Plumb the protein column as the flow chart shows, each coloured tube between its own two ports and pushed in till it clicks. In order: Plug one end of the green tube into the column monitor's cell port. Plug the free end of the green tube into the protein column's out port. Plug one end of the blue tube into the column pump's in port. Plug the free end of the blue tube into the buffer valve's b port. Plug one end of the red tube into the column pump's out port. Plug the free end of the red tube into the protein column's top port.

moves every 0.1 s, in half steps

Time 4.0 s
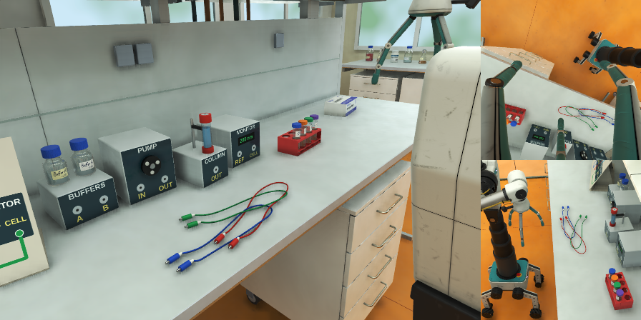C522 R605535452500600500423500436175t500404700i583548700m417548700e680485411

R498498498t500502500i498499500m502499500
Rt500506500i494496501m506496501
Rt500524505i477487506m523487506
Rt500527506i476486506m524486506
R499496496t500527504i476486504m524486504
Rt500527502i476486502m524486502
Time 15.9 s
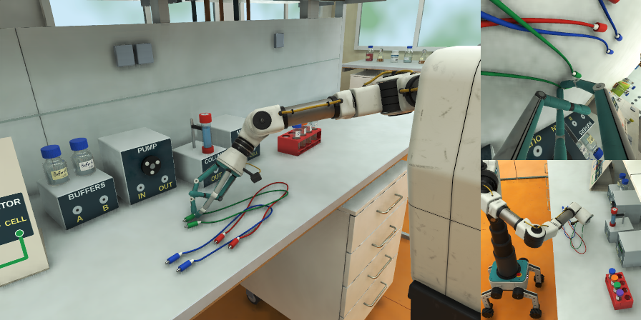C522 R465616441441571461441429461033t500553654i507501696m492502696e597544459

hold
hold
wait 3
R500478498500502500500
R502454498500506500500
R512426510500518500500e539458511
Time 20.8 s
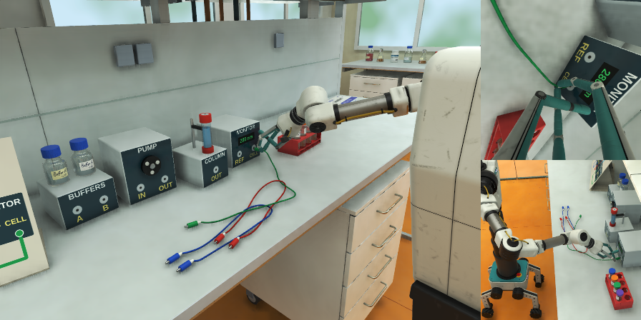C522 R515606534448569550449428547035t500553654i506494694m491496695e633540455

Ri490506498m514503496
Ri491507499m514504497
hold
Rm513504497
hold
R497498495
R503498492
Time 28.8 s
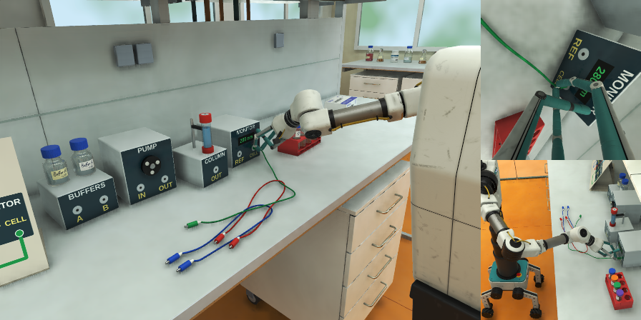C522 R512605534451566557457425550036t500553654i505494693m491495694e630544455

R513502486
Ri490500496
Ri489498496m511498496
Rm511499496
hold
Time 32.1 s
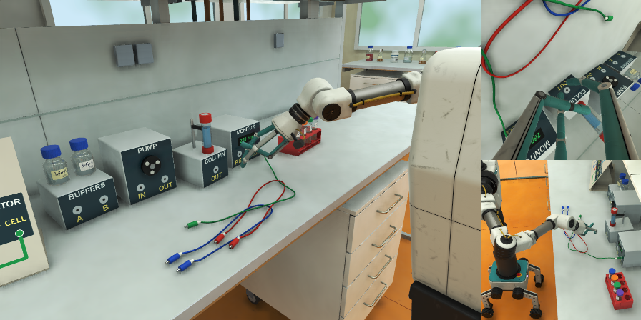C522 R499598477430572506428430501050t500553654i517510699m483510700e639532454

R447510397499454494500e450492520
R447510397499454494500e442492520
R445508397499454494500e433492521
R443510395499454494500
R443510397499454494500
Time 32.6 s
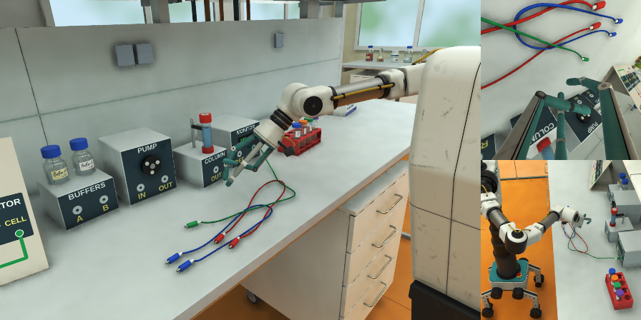C522 R488600456435574485429433479050t500553654i517510699m483510700e626531459

R441512396499454494500
R440514402499454494500
R436520412499458496500
R435524428499466496500e404512504
R444528450500478498500
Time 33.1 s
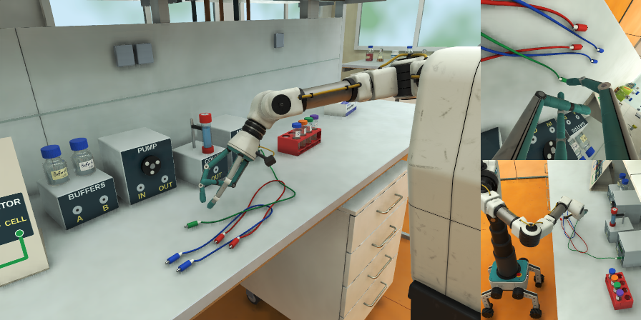C522 R474605434447576463437435457050t500553654i517510699m483510700e605534461

R454524470
R472520483
R483512491500500500500
hold
hold
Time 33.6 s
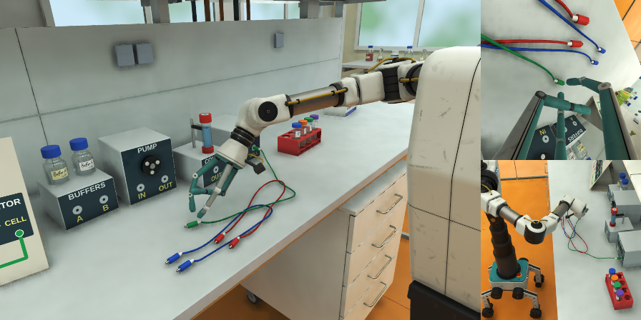C522 R469609432448577462438436455050t500553654i517510699m483510700e597536461

hold
hold
R502514498500502500500
R502532500500506500500
R502540500500508500500
R502536498
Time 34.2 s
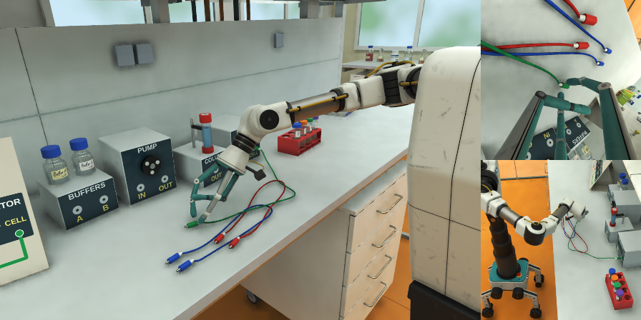C522 R469614432447576463437436457050t500553654i517510699m483510700e598538461

R501522496
hold
hold
hold
Ri494496501m507496500
Ri486492495m514492495
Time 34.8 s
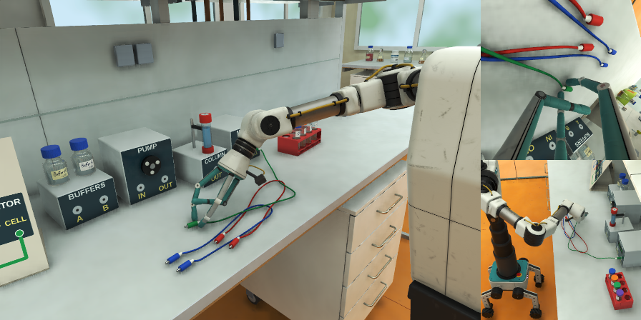C522 R470616432447576464437436457044t500553654i514508700m486508699e598540460

Ri486492495m514492495
Ri487492494m513492494
R500498498i486493494m514493494
Ri486495494m514495494
hold
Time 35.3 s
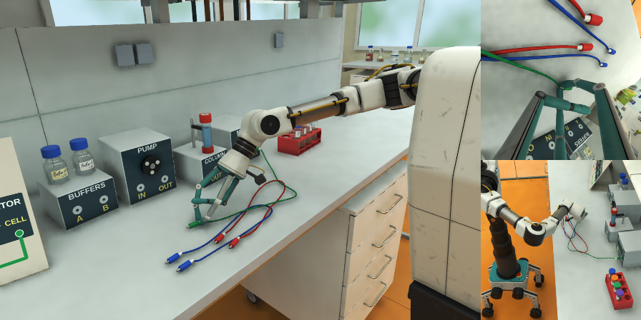C522 R469616432447576464437435457033t500553654i507501696m493501696e598540460

Ri487497495m513497495
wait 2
R500476498500504500500
R502454498500510500500
R504434501502522500500e529466507
R510432504502534500500
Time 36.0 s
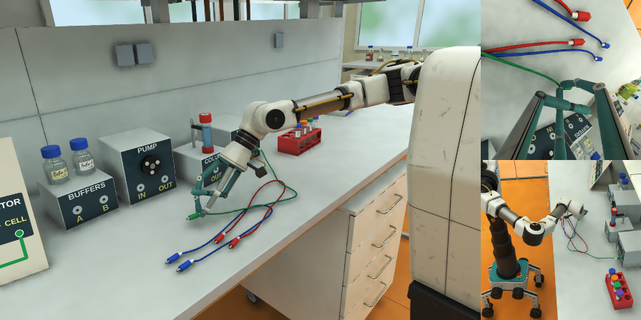C522 R470609433444577469433436462033t500553654i507501696m493501696e600537461

R518438513500544502500
R525446523500546502500
R531458534499548504500
R532468540499548504500
R535480543499548504500
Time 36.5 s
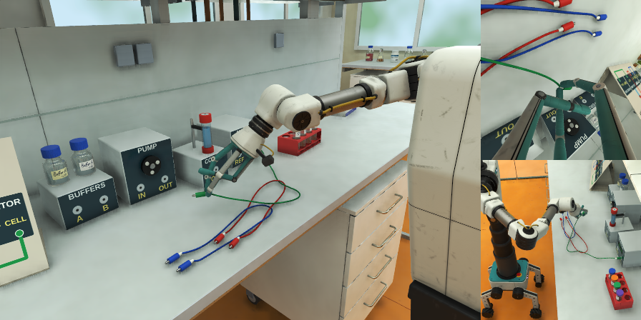C522 R475599441435576490426434487033t500553654i507501696m493501696e611535461

R535486545500548502500
R535492547502548502500
R535496547502548502500
R535500547502546502500
R535502547500546502500
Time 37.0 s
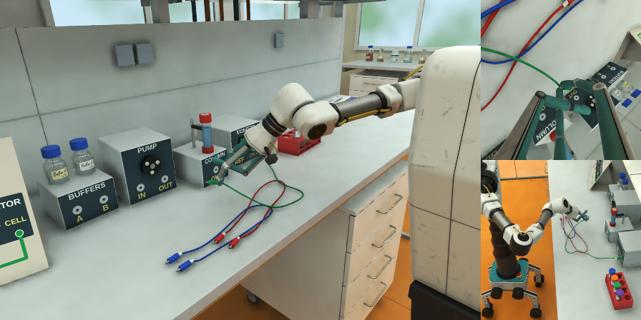C522 R483598453435575513427434514033t500553654i507501696m493501696e619540459

R535508547500548502500e522520492
R530512548502548502500e511518494
R526516549502548502500e503522494
R520518550502548502500
R511520555502544502500
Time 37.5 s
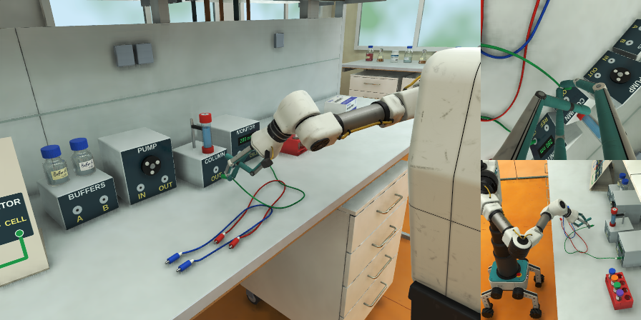C522 R489602466442574535437432538033t500553654i507501696m493501696e621545457

R500520557502538502500
R491520553500526500500
R484518544
R486512532
R489508518502502500500
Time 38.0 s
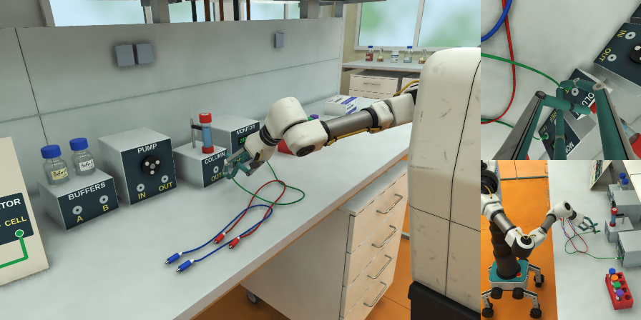C522 R488606477448574543443432547033t500553654i507501696m493501696e616549457

hold
hold
hold
hold
R498496514
R493498529502498502500
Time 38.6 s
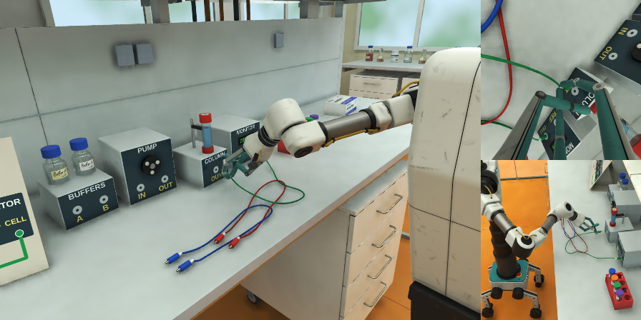C522 R487606479448573544444432547033t500553654i507501696m493501696e615550457

R488496536
R485498530
R485496518e491492503
R488498510
R491498507
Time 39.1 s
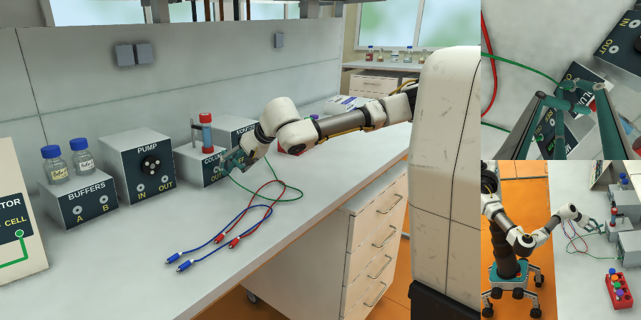C522 R484606485447573544444431546033t500553654i507501696m493501696e614549457

R491498505
R487496504
R485494504
R485492505
R487492506
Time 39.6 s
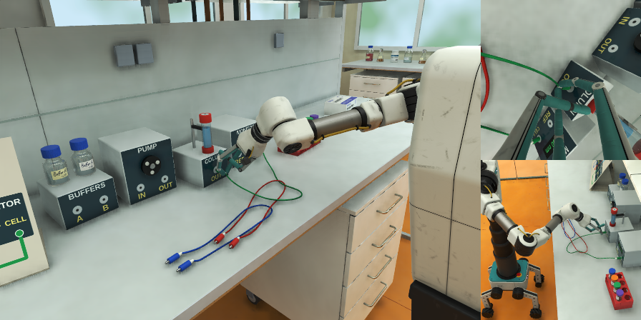C522 R482606486447573544444431546033t500553654i507497695m492497695e611549457

R489492506
R491494503
hold
hold
R489496502
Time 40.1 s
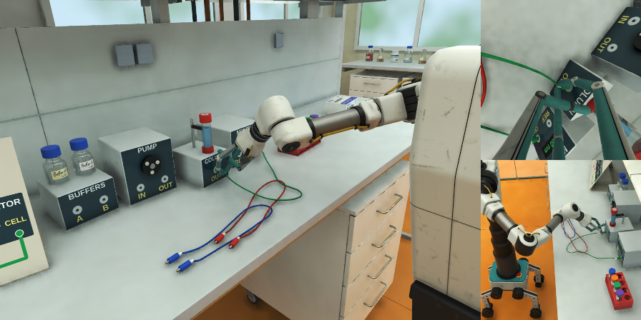C522 R482606487447573544444431546034t500553654i507495694m492495694e611548458

R485494505
R483494507
R482492509m513505497
R482492511i489506498m512507498
R482492511
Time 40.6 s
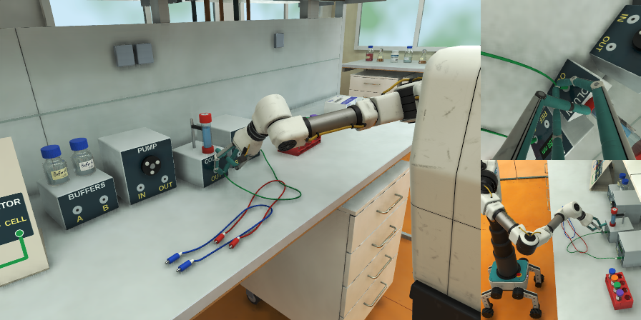C522 R480605488447573544444432547037t500553654i507492693m492492693e609548458

R484492509
R484494509
hold
hold
R496498499
R505502493
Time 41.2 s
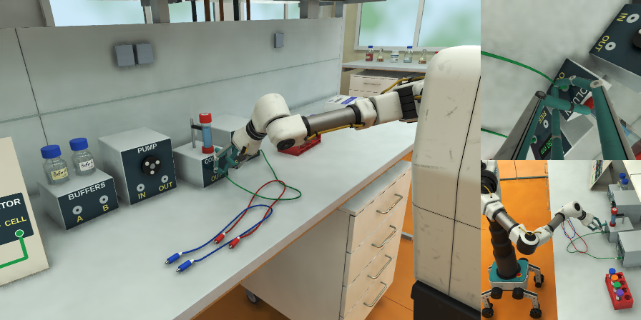C522 R479605488447573543444432547039t500553654i507490692m492490692e608548458

R512504488
R517506485
R512504488
Rm512501496
hold
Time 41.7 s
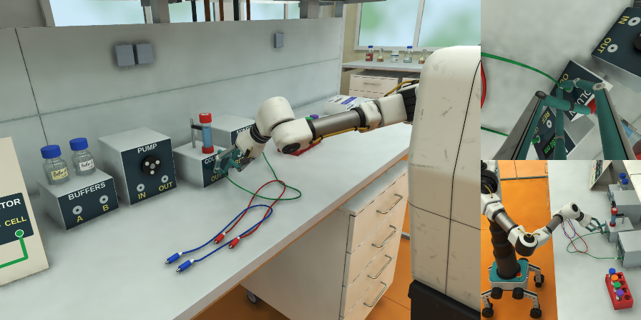C522 R482606486447572544444431546033t500553654i507501696m492501696e611549457

Ri489500496m511499496
Ri490501497m511501497
Ri508504499m492504499
Ri507503498m493503498
Ri507502498m493501498
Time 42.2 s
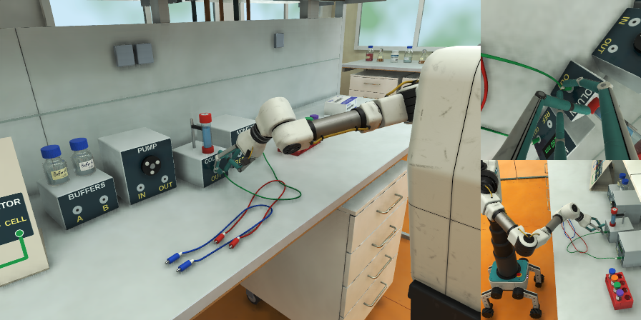C522 R482607486447572544444431546041t500553654i513505694m487504694e611549457

Ri509505502m491505502
Ri504504503m496505503
Ri501503503m500504503
Ri499501503m502501503
Rm501501502
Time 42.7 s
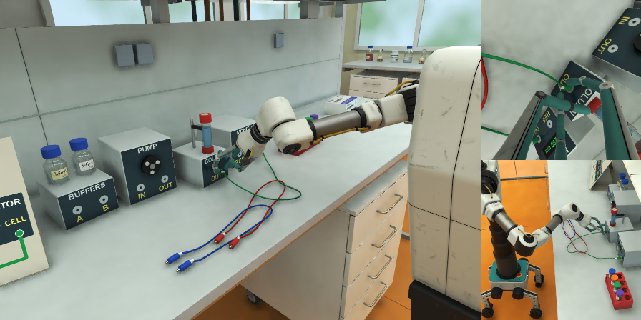C522 R482607486447572544444431546049t500553654i518509699m483509699e611549457

Ri500501502
Rm500500501
Rm500500501
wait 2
R515478486500498500500e520482503
R529458473500494500500
R539442460500480500500
R537442448500466498500
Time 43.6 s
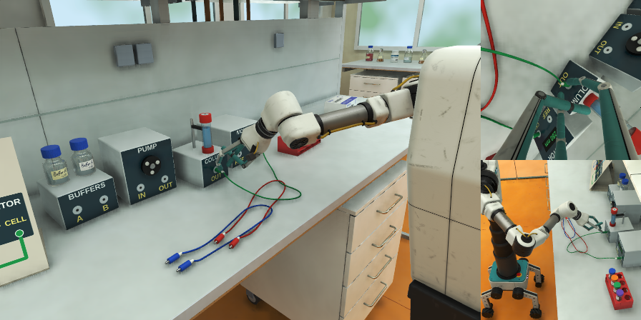C522 R486601483445572542442431544050t500553654i517510700m483510700e616546458

R527452440500458498500
R514464431500454498500
R501480425500454498500
R489490423500454498500
R483500422500454498500
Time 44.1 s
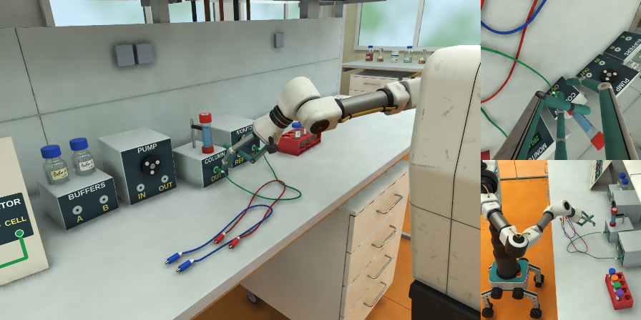C522 R488595467435573522431432522050t500553654i517510700m483510700e625539458

R477506423500454498500
R477508423500452498500e489482506
R475508423498452498500e482476509
R475508425500454498500
R475508425500454498500
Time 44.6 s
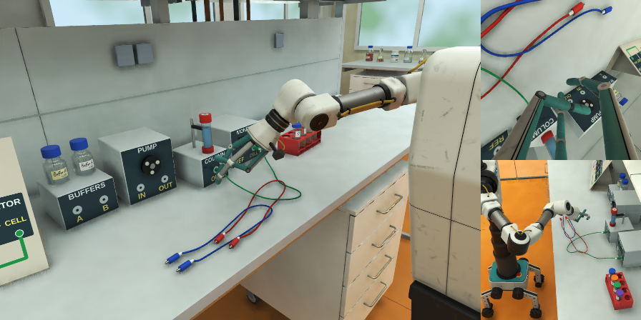C522 R483597450433574499426433497050t500553654i517510700m483510700e622536459

R475510425500454498500
R475508425501454496500
R473508424501454496500
R473508422501454496500
R473510422498454498500
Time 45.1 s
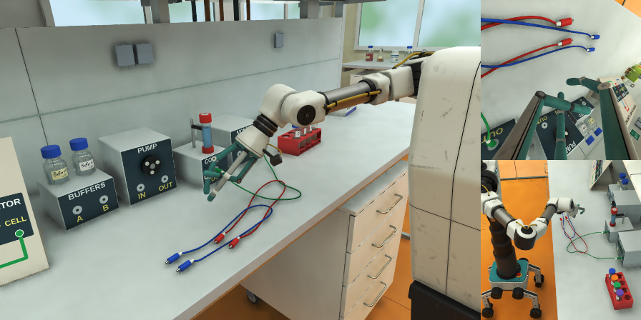C522 R477599433438575477430434471050t500553654i517510700m483510700e612533461

R473510422498454498500
R471508424500454498500
R471508424500452498500e427498500
R469512424500452498500e421500497
R466514425500454498500
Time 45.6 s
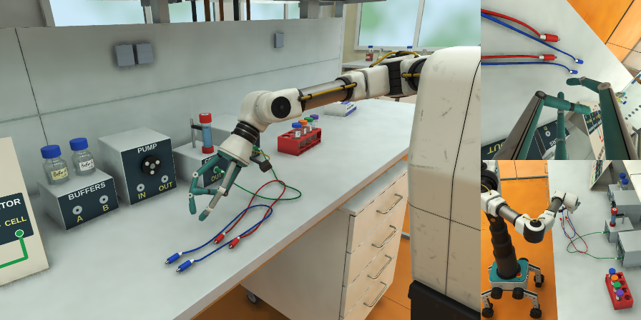C522 R472602415451576457444435449050t500553654i517510700m483510700e597532461

R460520428500456498500
R457524434500462498500
R459528446500474498500
R464526461
R475518477
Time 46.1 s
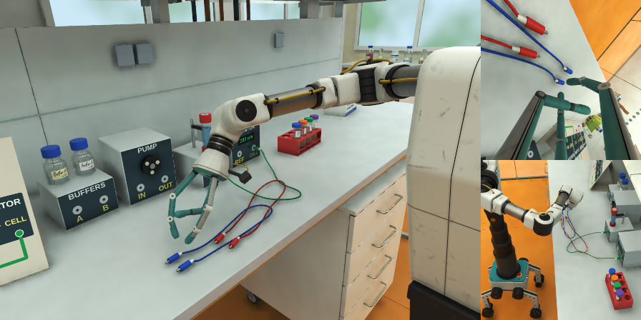C522 R464607402464576447457435437050t500553654i517510700m483510700e579536458

R486510487502498500500
R495506493
hold
R499500496
hold
hold
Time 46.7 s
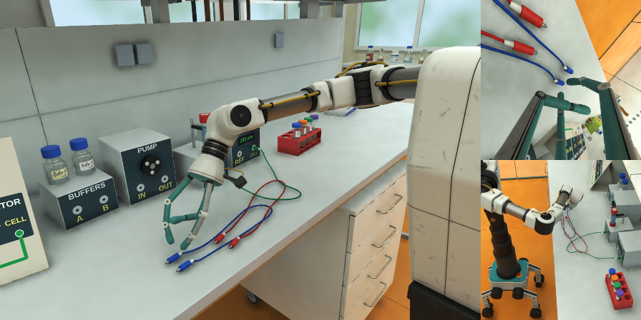C522 R462609401464577447457436436050t500553654i517510700m483510700e577538457

hold
R500516498500504500500e504504501
R500532500500508500500e506512499
R502540500500510500500e508516499
R500534500500508500500
R500522498
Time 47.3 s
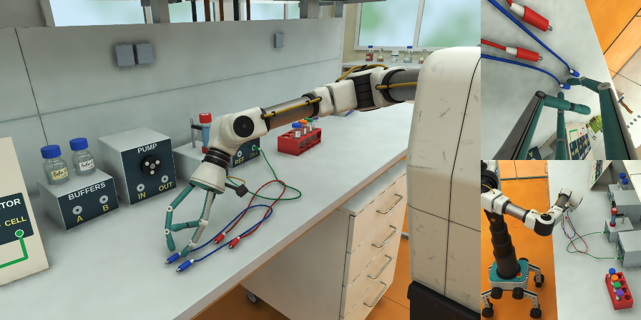C522 R462615401462577448454436438050t500553654i517510700m483510700e577540457

hold
hold
hold
Ri492496500m508496500
Ri486492495m514492495
Ri486492495m514492495
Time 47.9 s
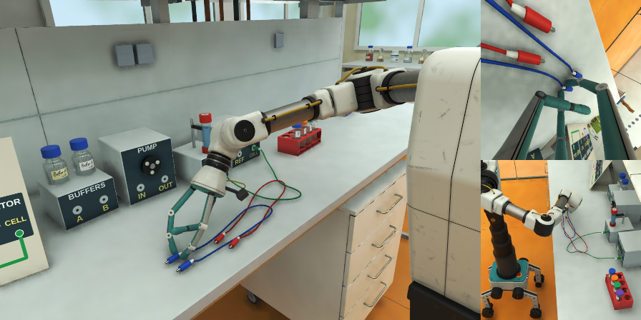C522 R462616401461577449454436439039t500553654i510506699m490506699e578540457

Ri487492494m513492494
Ri486493494m514493494
Ri487495494
Ri487496495m512496495
Ri488497495
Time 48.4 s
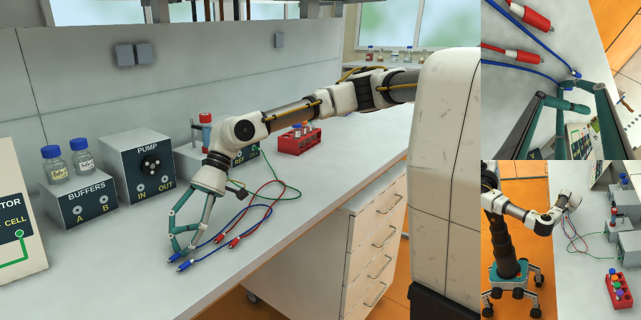C522 R462616401461577448454436439033t500553654i507501696m492502696e577540457

Ri488498496
hold
hold
R500478498500504500500
R500456498500510500500
R500440500500524502500
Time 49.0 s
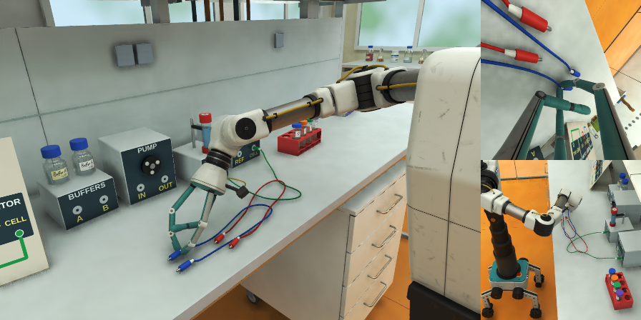C522 R462613401460577449453436440033t500553654i507501696m492501696e578539457

R500440502500536502500
R495446507500544502500
R488452512500548502500
R482460519500548502500
R479468525500548502500
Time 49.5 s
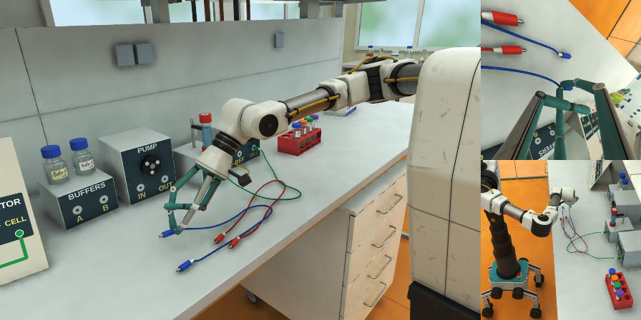C522 R460603404448576462439435455033t500553654i507501696m492501696e584535460

R476476530500548502500
R474480532500550502500
R472486534500550502500e495528493
R470490531499550504500e490532490
R470492533501548504500
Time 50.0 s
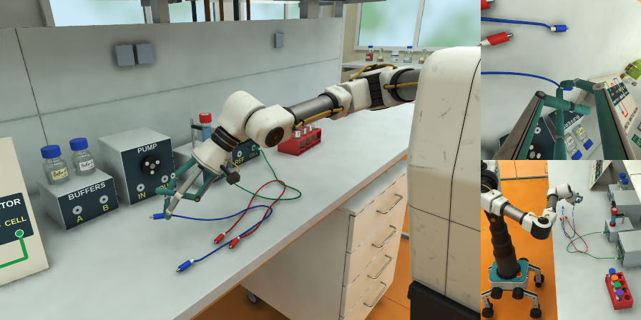C522 R453599414436575485427434482033t500553654i507500696m492501696e584540459

R470496533502548502500
R468496533502548502500
R468500535500550502500
R468502533500550502500
R470504533502550502500
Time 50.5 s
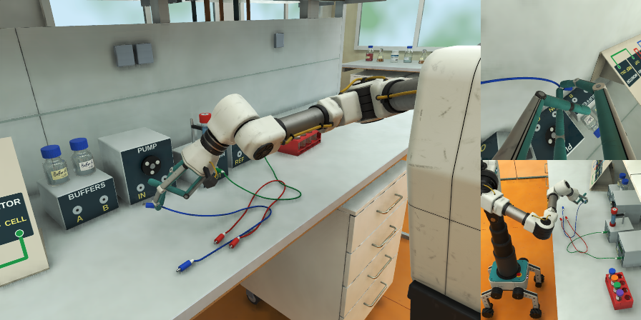C522 R446598424434575509426434509033t500553654i507500696m492501696e577547455

R468506533502548502500
R468508533502548502500e448524473
R468510533502548502500e444522470
R468512533502550502500e441518467
R470512533502550502500
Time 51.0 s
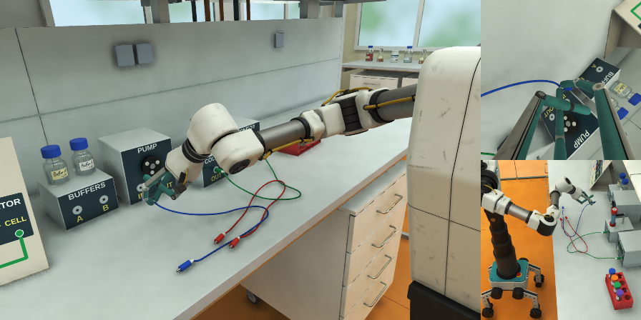C522 R441600432440574530433433532033t500553654i507500696m492501696e565553448

R470512535502548502500
R469514539502546502500
R468518545502540502500
R472518546500528500500
R478518543500514500500
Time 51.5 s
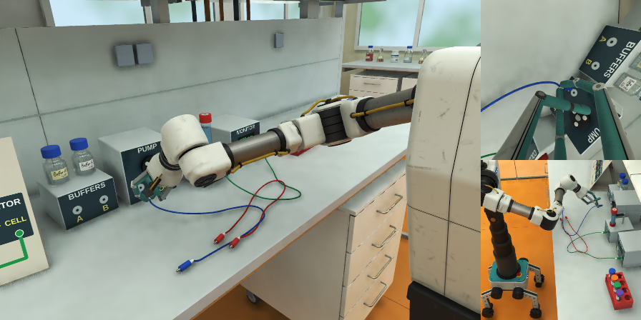C522 R434605444453573549450432553033t500553654i507500696m492501696e553556440

R487510530e494496499
R493506519
hold
R500500502
hold
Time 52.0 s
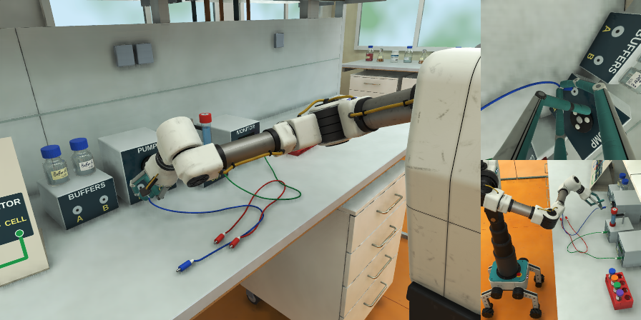C522 R432606449454573550451432554033t500553654i507500696m492501696e552556440

hold
hold
R498500514498502498500
R495500532495504495500
R489500539493504493500
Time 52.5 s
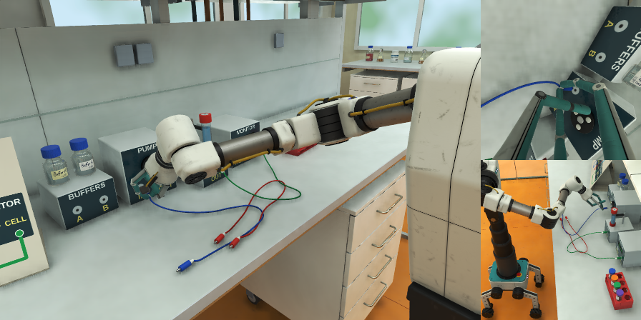C522 R432607452456575550450434556033t500553654i507500696m492501696e552555440

R488498534
R488498522496502497500
R490496512
R490496508500500500500
R491496505
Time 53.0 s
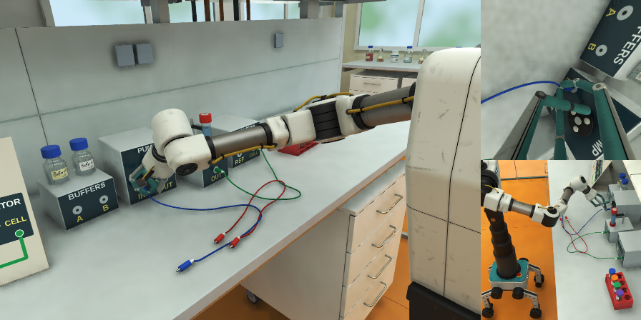C522 R430607457458577548450436558033t500553654i507500696m492501696e550553440

R491494505
R489492504
R487490506
R486490508
hold
